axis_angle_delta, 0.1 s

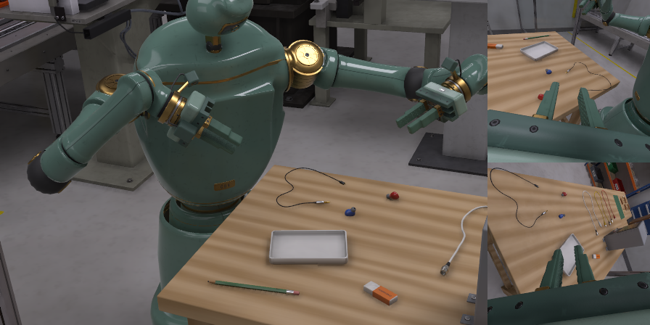R 568 -91 188, 34 75 -57, 56 33 76, 19. L 550 319 135, 10 -93 -35, -99 -9 -5, 32. Camera 1828 -474 813, -85 27 -45, 34 94 -7

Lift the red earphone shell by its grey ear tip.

right position: 1.9 1.1 -0.3; rotation: -0.34 -0.75 0.57 8.7
left position: 1.3 -0.9 -0.5; rotation: 0.92 0.01 -0.38 6.6
